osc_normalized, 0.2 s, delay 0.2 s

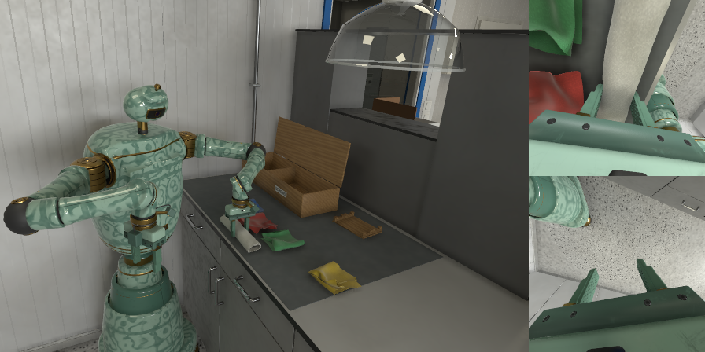R 425 -342 1040, -1 0 -100, 100 -1 -1, 68. L 426 144 916, 0 0 -100, -52 -85 0, 46. Base. Camera 1125 -976 1644, -44 83 -34, 87 49 5

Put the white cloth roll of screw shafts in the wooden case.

[0.000, 0.000, 0.000, 0.000, 0.000, 0.000, -0.24, -0.003, -0.002, 0.053, 0.000, 0.000, 0.000, 0.34, 0.000, 0.000, 0.000]
